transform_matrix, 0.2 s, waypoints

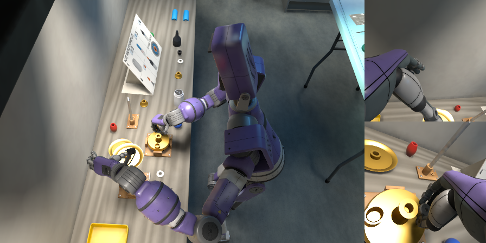R 391 -160 72, -1 0 -100, 82 -57 -1, 24, tips 15 25 124, 24 64 125, 6 64 126, -10 41 58. L 518 231 475, 7 -76 -64, -100 -9 0, 96, tips 15 12 123, 21 -106 124, 4 -106 125, -13 -107 122. Base. Camera 234 832 1522, 2 -59 -81, -100 -6 2
right matrix: 0.575 0.818 -0.008 0.391 0.818 -0.575 0.001 -0.160 -0.003 -0.007 -1.000 0.072; gripper: 0.024; thumb: 0.015 0.025 0.124; index: 0.024 0.064 0.125; middle: 0.006 0.064 0.126; ring: -0.010 0.041 0.058
left matrix: 0.058 -0.996 0.066 0.518 -0.640 -0.088 -0.763 0.231 0.766 0.002 -0.643 0.475; gripper: 0.096; thumb: 0.015 0.012 0.123; index: 0.021 -0.106 0.124; middle: 0.004 -0.106 0.125; ring: -0.013 -0.107 0.122
base: 0.000 0.000 0.000

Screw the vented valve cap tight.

right matrix: 0.092 0.996 -0.004 0.391 0.996 -0.092 0.005 -0.160 0.004 -0.004 -1.000 0.072; gripper: 0.028; thumb: 0.015 0.022 0.124; index: 0.024 0.066 0.125; middle: 0.006 0.067 0.126
left matrix: 0.058 -0.996 0.067 0.517 -0.641 -0.089 -0.762 0.231 0.765 0.002 -0.644 0.475
